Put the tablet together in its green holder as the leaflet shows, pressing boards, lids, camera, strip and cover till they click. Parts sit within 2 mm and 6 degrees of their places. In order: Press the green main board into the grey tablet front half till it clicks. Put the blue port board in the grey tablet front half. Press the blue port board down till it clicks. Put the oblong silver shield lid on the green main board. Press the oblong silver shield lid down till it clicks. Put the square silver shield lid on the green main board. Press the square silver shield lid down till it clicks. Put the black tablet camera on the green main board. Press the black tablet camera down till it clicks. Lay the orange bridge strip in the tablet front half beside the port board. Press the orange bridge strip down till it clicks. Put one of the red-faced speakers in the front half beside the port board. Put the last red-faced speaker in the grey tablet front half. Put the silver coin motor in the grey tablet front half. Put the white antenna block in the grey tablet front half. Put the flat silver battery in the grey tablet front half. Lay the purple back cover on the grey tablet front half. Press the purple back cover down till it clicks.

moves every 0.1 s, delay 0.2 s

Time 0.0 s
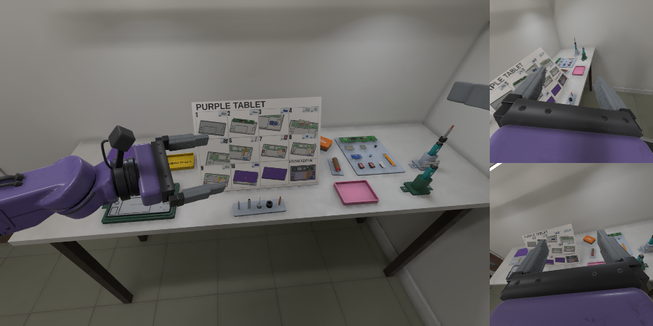C542 R590541340475523594597515522094e629589237 L483572332589516542535536413094e370553256 E495543

hold
R489506504496501498500 L494501508499495500500
R472516511489501496500 L486503521499487500500
R457524516484502493500 L478504532498481500500
R450527519481502492500 L473505536498478500500
R449528519481503492500 L472505536497477499500
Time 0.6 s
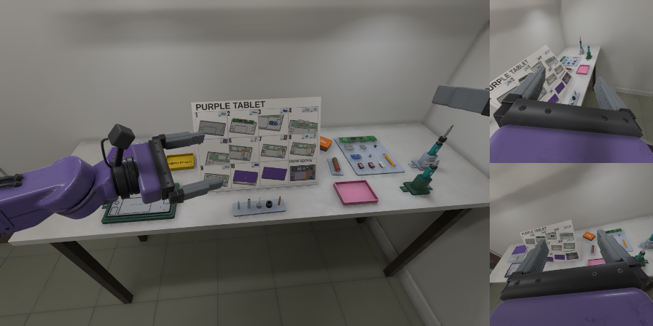C542 R582545343478534591597513519094e630583243 L479573338583516553545535418094e370553256 E495543

R450528518480502492500 L472504534497476499500
R451527517480502493500 L471504532497476500500
R451527517481502492500 L470503529496477500500
R451526517481503492500 L468503526495477500500
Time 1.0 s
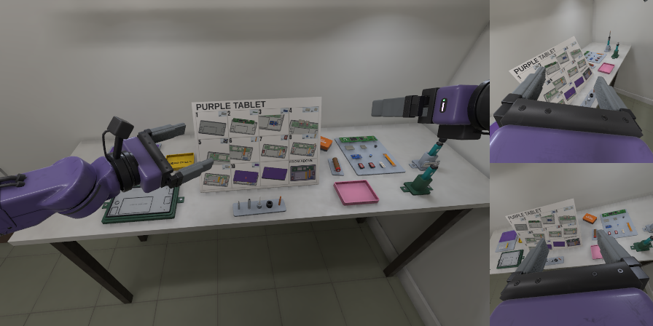C542 R564555350485557581599507514094e628569261 L469574351565518573567532433094e371551256 E495543

R451526517481503492500 L465503523494477499500
R461521513485502494500 L463501518494477499500
R478512507 L461500514493478498500
L460499508492478498500
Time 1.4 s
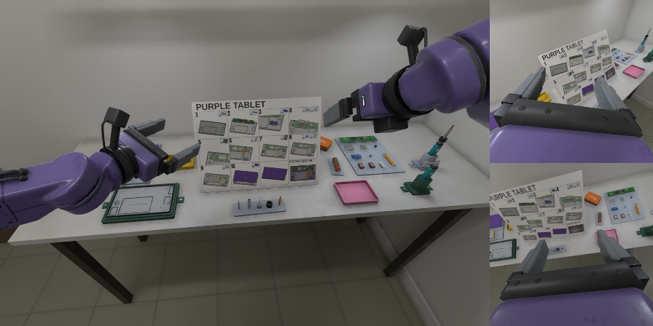C542 R547565356493575566600501509094e618557281 L457575359543523587583527452094e373547255 E495543

L459497502491479498500
L456496496490479498500e497496483
R500500500500500500500 L453495491489480497500e490509481
L449495484488480495500e484523479
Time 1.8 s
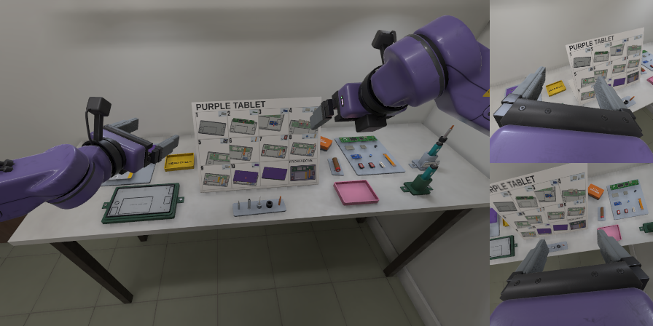C542 R545566356494576564600500509094e616556283 L442574361520532593594521473094e373543251 E495543

L448493477487481494500e481533478
L447492471486482494500e481539477
L447491467485483494500e484540479
L447491466484484494500e488537482
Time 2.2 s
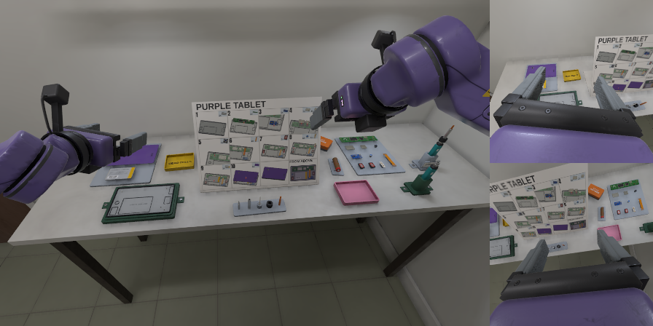C542 R545566356494576564600500509094e616556282 L424572354501545589599512493094e367554243 E495543

L447491466484483493500e491532485
L446491466485483493500e495525488
L446491465485483494500e497518490
L446490465485483494500
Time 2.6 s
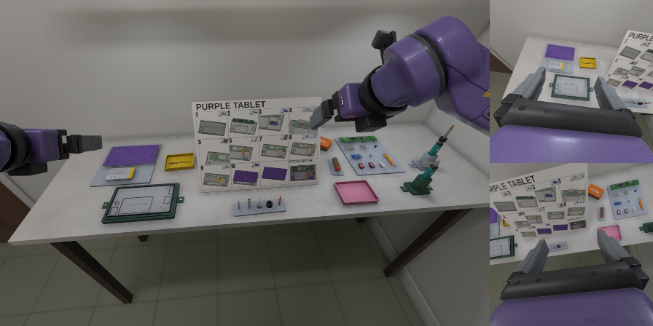C542 R545566356494576564600500509094e616556282 L405569342488561578599504512094e363566237 E495543

L447490465485483494500
L458492472488486495500
L476495484
hold
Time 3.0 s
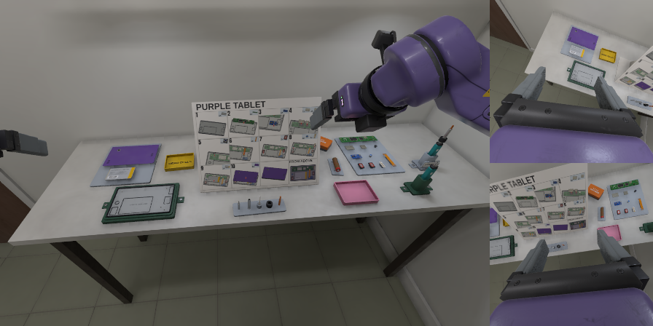C542 R545566357494576564600500509094e616556283 L387566330480575563595500531094e363570234 E495543

hold
hold
hold
B505500500
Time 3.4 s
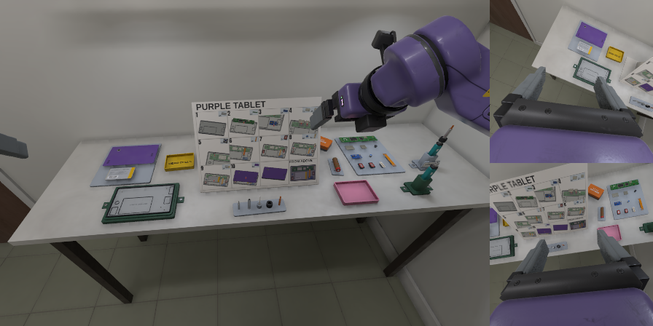C542 R545566356494576564600500509094e616556282 L384566329478577561594500533094e362570234 E495543

B518500501
B534500502
B546500503
B552500504
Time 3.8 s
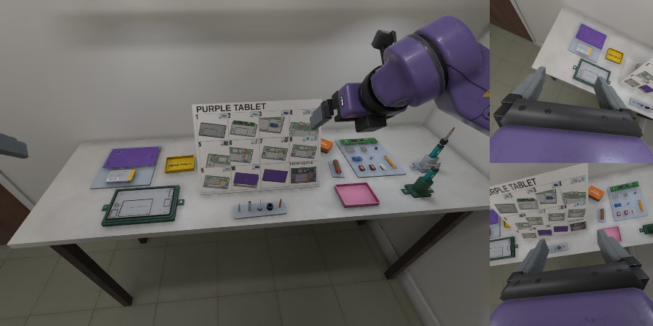C542 R545565357494576565600500509094e616556285 L384565329478576561594500533094e362570236 E495543

B550500504
B541500503
B525500502
B510500503
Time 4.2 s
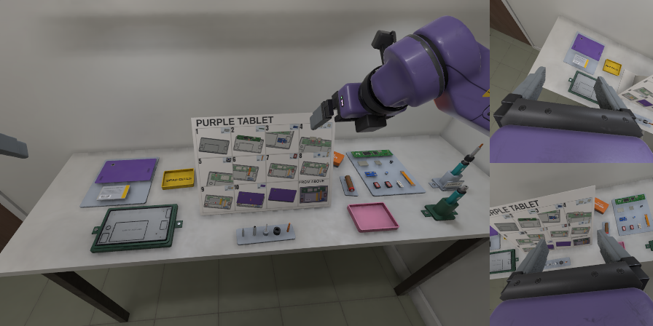C543 R546566356494577564600500509094e616555281 L384566328478577560594500533094e363570232 E495543

B505500512
B511500527
R498500501 L499500500 B519501544
L497503505 B525501557
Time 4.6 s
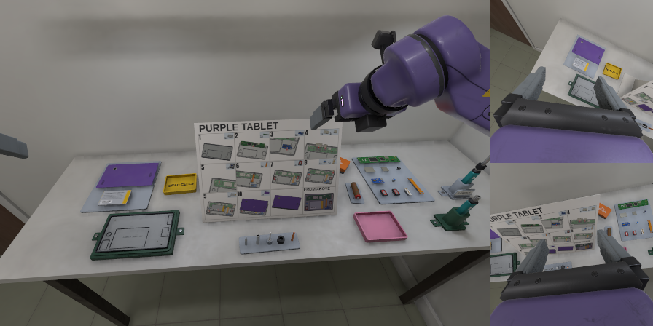C542 R545565357494576565600500509094e615556284 L384565329478576561594500533094e362570236 E495543

L497503504 B529502566
R498499500 B531502570
L499499497 B531502571
L499499498500499500500 B530502566
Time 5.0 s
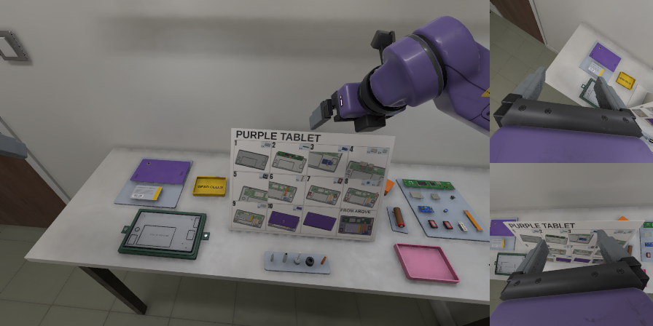C542 R545566357494577564600500509094e616555282 L384566328478577560594500533094e362570233 E495543

L500500500 B526502558
B521501546
R501500498 B514501530
L502498497 B507500514
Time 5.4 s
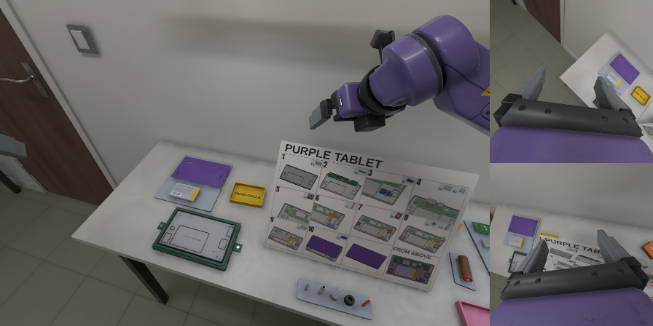C543 R545566356494577564600500509094e616555282 L384566328478577560594500534094e363570233 E495543

R503499497 L503498499500501500500
hold
hold
hold
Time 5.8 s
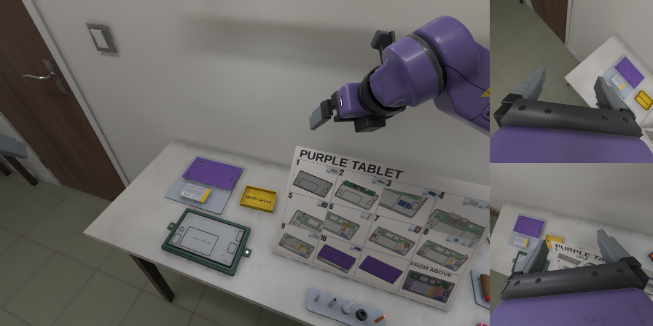C542 R545566357494576564600500509094e616555283 L384565329478577560594500533094e362569234 E495543

hold
hold
hold
hold
